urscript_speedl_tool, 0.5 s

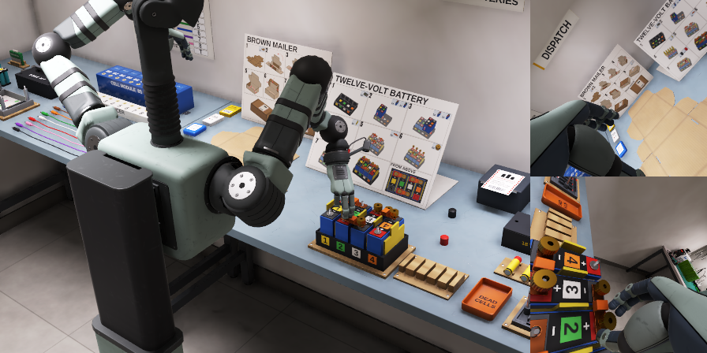R 146 958 1481, 1 100 0, 8 0 -100, 26, tips 12 20 104, 20 58 105, 5 60 105, -9 36 48. L -280 687 1844, 0 100 0, -63 0 -78, 81, tips 13 10 103, 18 -89 104, 3 -89 105, -11 -90 102. Base. Camera 1087, -3 50 87, 100 6 0

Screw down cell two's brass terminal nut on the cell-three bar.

speedl(in_tool([0.000, 0.000, -0.001, 0.00, 0.00, -2.15]), a=5) # right
rq_move(173) # right
set_thumb([0.000, 0.000, 0.000]) # right
set_index([0.000, 0.001, 0.002]) # right
set_middle([0.002, -0.001, 0.000]) # right
set_ring([0.000, -0.002, 0.008]) # right
speedl(in_tool([0.000, 0.000, 0.000, 0.00, 0.00, 0.00]), a=5) # left
rq_move(0) # left
set_thumb([0.000, 0.000, 0.000]) # left
set_index([0.000, 0.000, 0.000]) # left
set_middle([0.000, 0.000, 0.000]) # left
set_ring([0.000, 0.000, 0.000]) # left
set_base([0.000, 0.000, 0.000])
